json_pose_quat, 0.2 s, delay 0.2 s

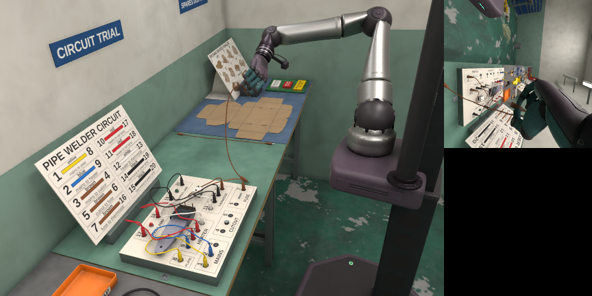R 480 55 1136, 53 51 -68, -68 73 1, 0, tips 18 35 106, 19 55 108, 7 44 64, -10 42 57, -21 41 52. Base. Camera -59 1083 1591, 46 -73 -50, -86 -50 -7
{"arm": {"position": [0.480, 0.055, 1.136], "rotation": [0.373, -0.334, 0.852, 0.152], "gripper": 0.000, "thumb": [0.018, 0.035, 0.106], "index": [0.019, 0.055, 0.108], "middle": [0.007, 0.044, 0.064], "ring": [-0.010, 0.042, 0.057], "little": [-0.021, 0.041, 0.052]}, "base": [0.000, 0.000, 0.000]}

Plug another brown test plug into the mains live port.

{"arm": {"position": [0.537, 0.064, 1.155], "rotation": [0.425, -0.339, 0.821, 0.177], "thumb": [0.018, 0.037, 0.105], "index": [0.020, 0.052, 0.106], "middle": [0.007, 0.044, 0.066], "ring": [-0.010, 0.043, 0.058], "little": [-0.021, 0.040, 0.053]}}
